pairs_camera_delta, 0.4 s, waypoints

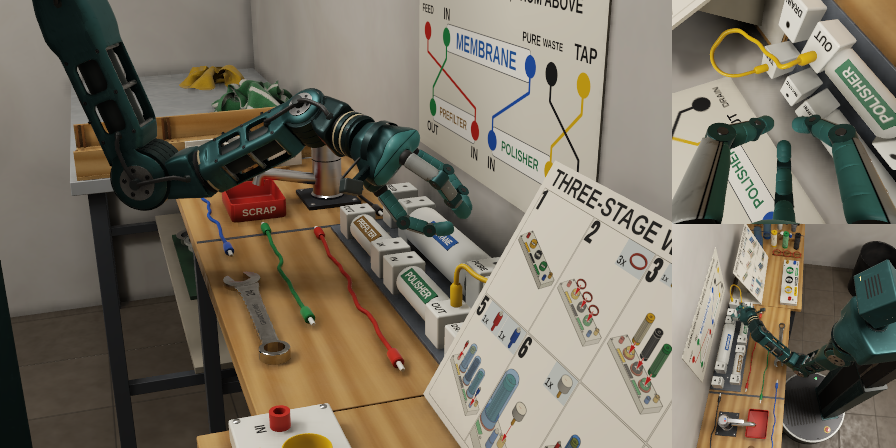R 153 -14 1152, 76 65 -6, -13 24 96, 27, tips 0 -23 153, 17 10 152, -19 11 153. Base. Camera 538, -3 -94 -34

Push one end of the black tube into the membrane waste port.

position x=+6 y=-4 z=+64 rotation rx=-16.8 ry=-10.0 rz=+13.5 grip=+2 thumb thumb_x=+0 thumb_y=+0 thumb_z=+0 index index_x=+2 index_y=+1 index_z=+1 middle middle_x=-1 middle_y=+0 middle_z=+0 | base forward=+0 left=+0 turn_left=+0.0
